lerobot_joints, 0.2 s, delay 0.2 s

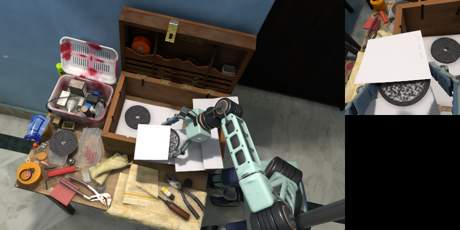R joints 124 -47 63 134 -99 -78 -95, 432 -137 174, 61 4 -79, 5 -100 -1, 109. Torso joints 247. Camera 538 290 1240, -11 -44 -89, -99 2 11
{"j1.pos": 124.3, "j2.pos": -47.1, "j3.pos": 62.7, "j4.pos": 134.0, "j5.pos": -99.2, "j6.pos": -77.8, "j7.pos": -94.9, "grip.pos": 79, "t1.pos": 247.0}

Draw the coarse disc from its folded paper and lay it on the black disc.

{"j1.pos": 124.1, "j2.pos": -47.0, "j3.pos": 62.1, "j4.pos": 134.3, "j5.pos": -99.6, "j6.pos": -77.9, "j7.pos": -95.2, "grip.pos": 72, "t1.pos": 247.1}
